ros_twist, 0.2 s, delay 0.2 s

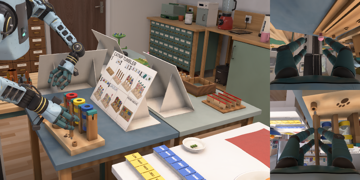R 307 -211 126, 74 25 -63, -33 95 -1, 5, tips 18 -8 131, 19 13 131, -19 7 130, -19 -5 131. L 204 257 114, -53 -47 -71, 67 -74 0, 50, tips 19 33 131, 19 -33 131, -19 -33 131, -19 32 131. Base. Camera 361 -1252 661, 16 92 -36, 99 -16 4

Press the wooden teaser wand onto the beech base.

right_twist: {linear: {x: 0.000, y: 0.000, z: 0.000}, angular: {x: 0.00, y: 0.00, z: 0.00}}
right_gripper: {position: 0.000}
right_thumb: {thumb_x: 0.000, thumb_y: 0.000, thumb_z: 0.000}
right_index: {index_x: 0.000, index_y: 0.000, index_z: 0.000}
right_middle: {middle_x: 0.000, middle_y: 0.000, middle_z: 0.000}
right_ring: {ring_x: 0.000, ring_y: 0.000, ring_z: 0.000}
left_twist: {linear: {x: 0.000, y: 0.000, z: 0.000}, angular: {x: 0.00, y: 0.00, z: 0.00}}
left_gripper: {position: 0.050}
left_thumb: {thumb_x: 0.000, thumb_y: 0.000, thumb_z: 0.000}
left_index: {index_x: 0.000, index_y: 0.000, index_z: 0.000}
left_middle: {middle_x: 0.000, middle_y: 0.000, middle_z: 0.000}
left_ring: {ring_x: 0.000, ring_y: 0.000, ring_z: 0.000}
cmd_vel: {linear: {x: 0.000, y: 0.000}, angular: {z: 0.00}}
